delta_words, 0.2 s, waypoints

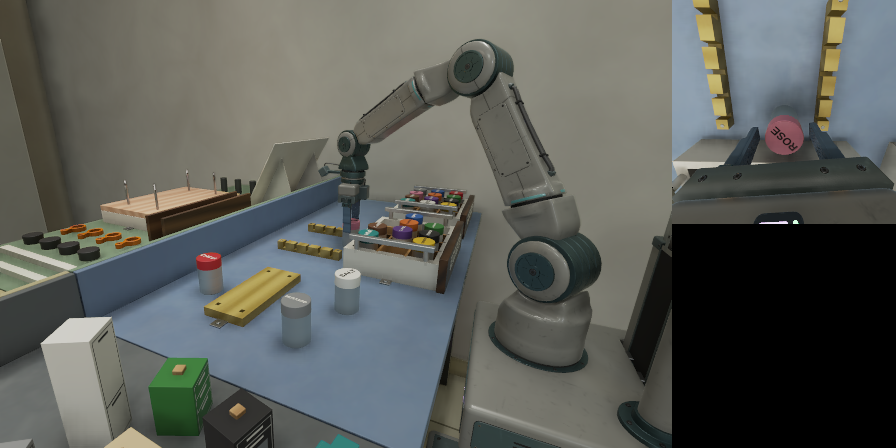R 48 297 947, 0 100 0, 33 0 95, 70. Base. Camera 363, 0 30 95, 100 -2 0

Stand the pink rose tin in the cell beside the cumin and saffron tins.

R up 1 close 40 B500500500
